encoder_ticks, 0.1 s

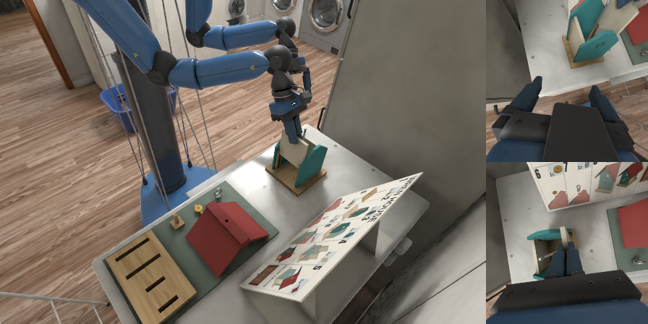R joints -38 26 80 -18 -85 -140, 583 86 1039, 46 -4 -89, -8 -100 0, 8. L joints 31 -14 121 34 -84 -55, 431 281 1021, 57 -30 -76, -47 -88 0, 94. Torso joints 833. Base. Camera 903 -462 1605, -47 49 -74, 71 71 2
1619,2342,2959,1844,1077,458,8,2396,1883,3425,2431,1093,1420,94,833,0,0,2048

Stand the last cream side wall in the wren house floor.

1619,2334,2920,1842,1123,473,0,2396,1883,3425,2431,1093,1420,94,833,0,0,2048
